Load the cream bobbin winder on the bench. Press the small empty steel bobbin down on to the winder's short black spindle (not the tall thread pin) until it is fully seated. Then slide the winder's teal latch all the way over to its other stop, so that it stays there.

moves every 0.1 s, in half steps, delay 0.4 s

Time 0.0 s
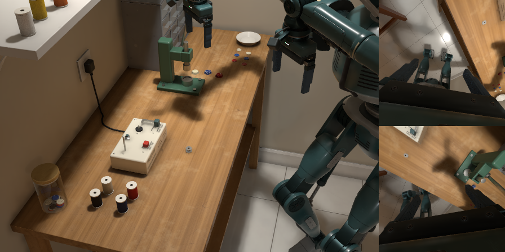C539 R502683598499600499452500588110e550646653 L562672514500600499452501587110e607630456

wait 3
R501500502501502502500
R503500505499504503500e509496506
R504498507499506506500e513494509
R504498507499508506500e513494509
R504500507499508506500e514496510
R505502508499508506500e516498514
R508502509497510507500e518498514
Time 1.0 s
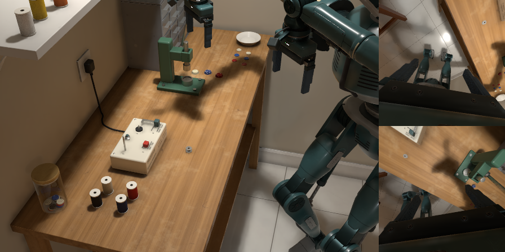C539 R502683599498600499454500589110e551646654 L562672514500600499452501587110e607630456

R508502509497512507500e521500518
R510504508495512508500e521504518
R511508507495512508500e523502518
R515510505494512506500e524506520
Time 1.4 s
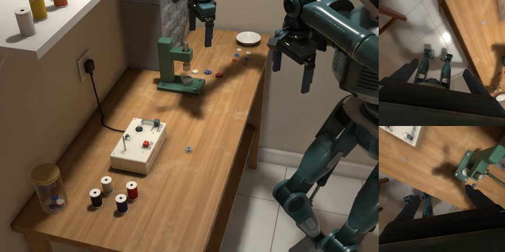C539 R504683600493600498460499592110e554645656 L562672514500600499452501587110e607630456

R517510504493512507500e526506519
R517512501490512506500e526508519
R517514497490512506500e523512518
R519516493489512505500e521516518
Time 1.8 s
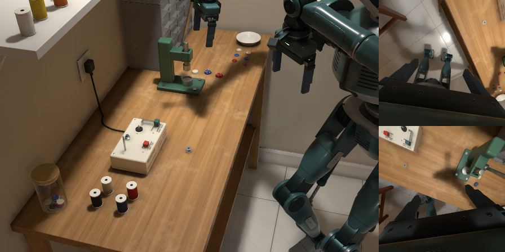C539 R506685602487599496469500595110e559646660 L562672514500600499452501587110e607630456

R521516489488510503500e520516516
R523516483488510503500e517518515
R524518478485508502500e516520514
R525518475485506502500e515520512
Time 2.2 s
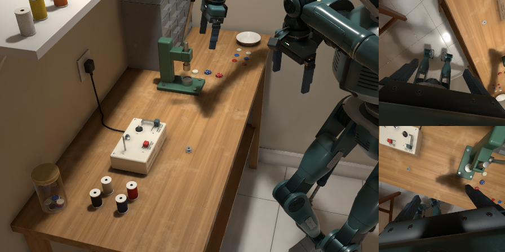C539 R510688602481598490478506597110e564648665 L562672514500600499452501587110e607630456

R525516475487506501500e509526511
R525514472486506500500e508524509
R526512470486504500500e507520507
R526510470486502500500e506518506
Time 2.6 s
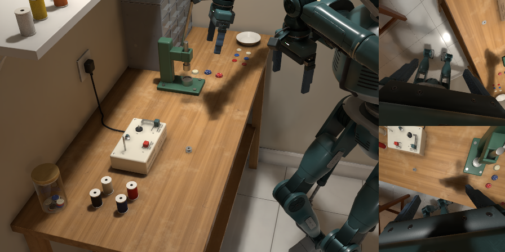C539 R515692597478595480485517597110e569653669 L562672514500600499452501587110e607630456

R526510470486502500500e502522503
R524508471487500499500e499520503
R522506472490500499500e498512501
R522506475490500499500e500510500
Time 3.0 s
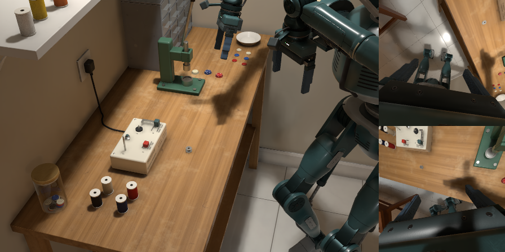C539 R520694591477593472488526596110e570657670 L562672514500600499452501587110e607630456

R521506477492500498500e498514501
R518502479493498500500e498510501
R514502484494498499500e498508501
R510502489494500499500e500506500
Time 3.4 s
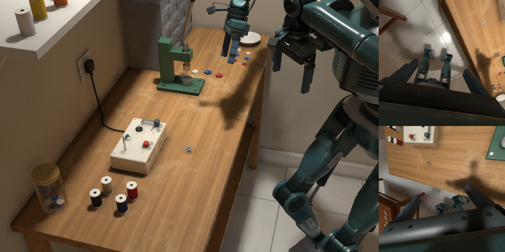C539 R526696585477590464489535593110e571661671 L562672514500600499452501587110e607630456

R506502491
R504500495
hold
hold
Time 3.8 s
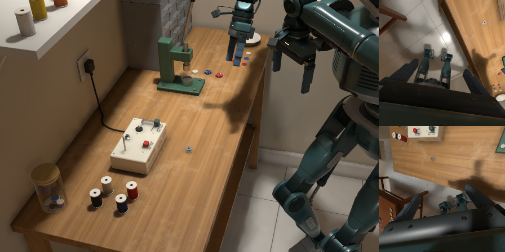C539 R529697581478588459488540591110e570663671 L562672514500600499452501587110e607630456

R482512483506506501500
R464524466513512501486
R449534449514514500500
R444536441515514502474
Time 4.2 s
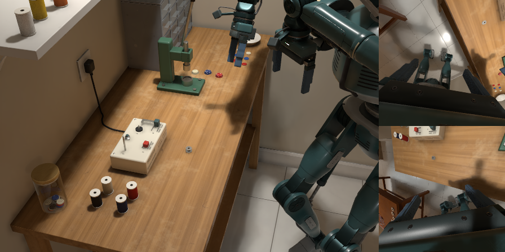C539 R530697580478588458488540591110e570664671 L562672514500600499452501587110e607630456

R442538437515514502500
R439540437514516503463
R439544437514516503500
R442546437515514502465e449526407
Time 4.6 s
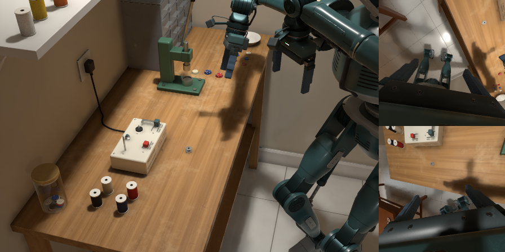C539 R521703571475591468496533594110e555672662 L562672514500600499452501587110e607630456

R443552439515514502500
R446558444514514503472
R450568451515514505500
R457576458515514505485
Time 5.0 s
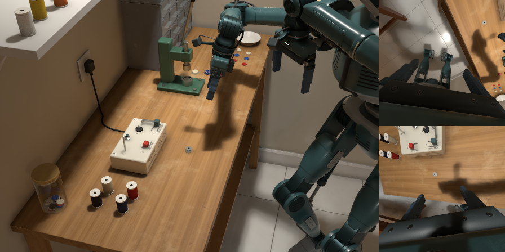C539 R507713556471594483508520598078e534685635 L562672514500600499452501587110e607630456

R468576471514514503500
R478574483513514501500
R489566493511512503500
R494552499508510502500
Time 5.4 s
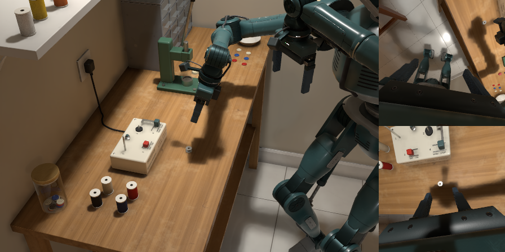C539 R496728544468595498519509598045e529691618 L562672514500600499452501587110e607630456

R498528501
hold
R501500502500500500500
hold
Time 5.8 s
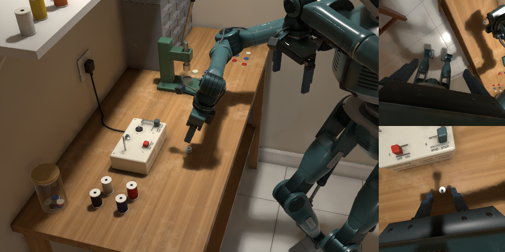C539 R493742542467594509528501596045e529696610 L562672514500600499452501587110e607630456

R499502498
R496518498
R494532499
R496538500
R497534499
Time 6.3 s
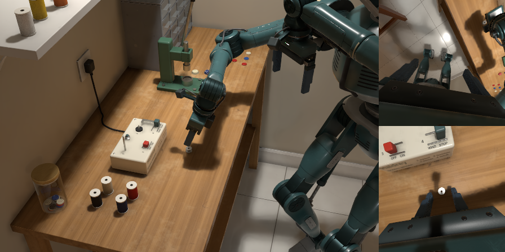C539 R493743542467594510529500596045e529696609 L562672514500600499452501587110e607630456

R497528499
R500520500
R500510500
hold
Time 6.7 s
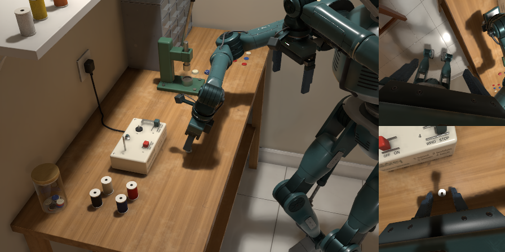C539 R492750542468594510529500596045e530699609 L562672514500600499452501587110e607630456

hold
R500500500500500500460
R500500500500500500460
R500500500500500500460
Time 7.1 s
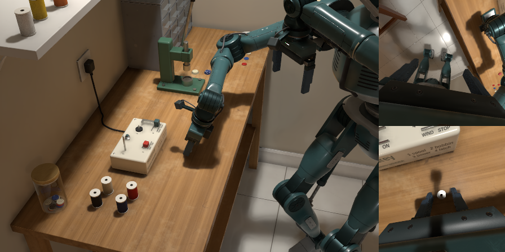C539 R492754542467594510529500596045e530700609 L562672514500600499452501587110e607630456

R500500500500500500465
hold
hold
hold
hold
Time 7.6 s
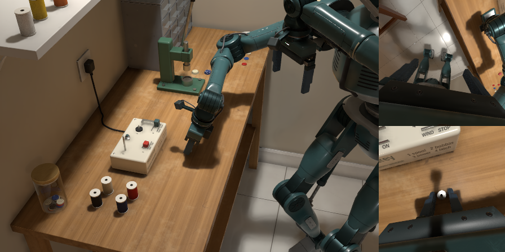C539 R492754542467594510529500596022e530700609 L562672514500600499452501587110e607630456

R496474500
R487446501
R471426506
R455418511
R439416515
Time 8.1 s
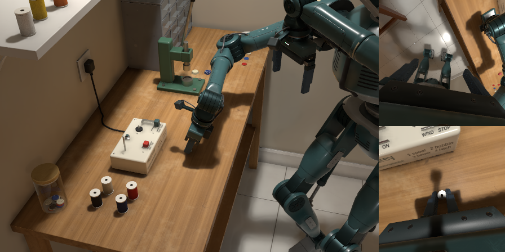C539 R492753542468594510529500596020e530699609 L562672514500600499452501587110e607630456

R426426518
R414446521501500502500
R405470522
R408490522
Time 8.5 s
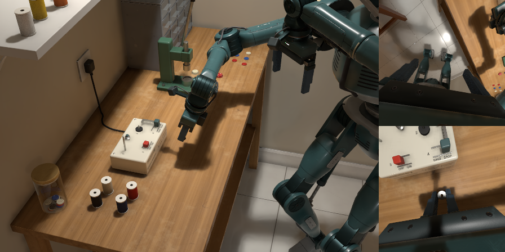C539 R484736543468594509529500596020e527690608 L562672514500600499452501587110e607630456

R414500521
R432506516
R453508511
R473506505
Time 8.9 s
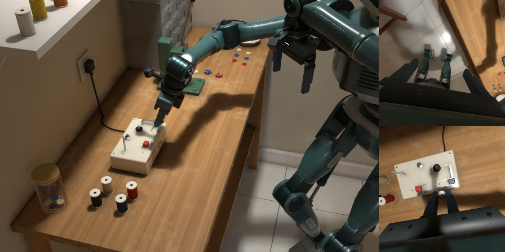C539 R465726548468594510529500596020e525683603 L562672514500600499452501587110e607630456

hold
hold
hold
R503512501
